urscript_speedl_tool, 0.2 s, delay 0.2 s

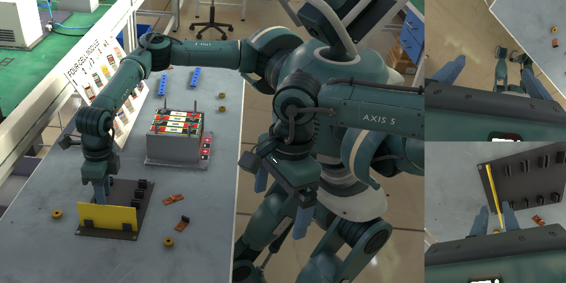R -236 705 782, 0 100 -1, 9 1 100, 28. L 133 494 530, 0 100 0, -43 0 90, 110. Base. Camera 824, 2 57 82, 100 -4 0

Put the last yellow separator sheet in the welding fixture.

speedl(in_tool([-0.006, 0.006, 0.079, -0.03, 0.00, 0.00]), a=5) # right
rq_move(190) # right
speedl(in_tool([0.000, 0.000, 0.000, 0.00, 0.00, 0.00]), a=5) # left
rq_move(0) # left
set_base([0.000, 0.000, 0.00])
